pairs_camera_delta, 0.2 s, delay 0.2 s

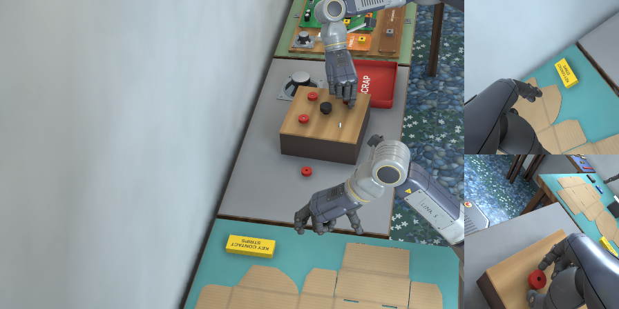R 306 -147 1883, 10 73 67, 16 66 -74, 19, tips 16 23 124, 15 71 125, 6 43 70, -10 41 61, -21 40 55. L 203 152 1475, 10 73 67, 98 4 -19, 96, tips 15 12 123, 23 -106 124, 6 -106 125, -10 -40 66, -21 -39 60. Base. Camera 1288, -10 -73 -67

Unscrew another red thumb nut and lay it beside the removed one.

R: position x=+1 y=-1 z=+0 rotation rx=+4.7 ry=+34.0 rz=+31.4 grip=-1 thumb thumb_x=+0 thumb_y=+0 thumb_z=+0 middle middle_x=+0 middle_y=+1 middle_z=+3 ring ring_x=+0 ring_y=+0 ring_z=+3 little little_x=+0 little_y=-1 little_z=+4 | L: position x=+1 y=-1 z=+0 thumb thumb_x=+0 thumb_y=+0 thumb_z=+0 index index_x=+0 index_y=+0 index_z=+0 middle middle_x=+0 middle_y=+0 middle_z=+0 ring ring_x=+0 ring_y=+0 ring_z=+0 little little_x=+0 little_y=+0 little_z=+0 | base forward=+0 left=+0 turn_left=+0.0
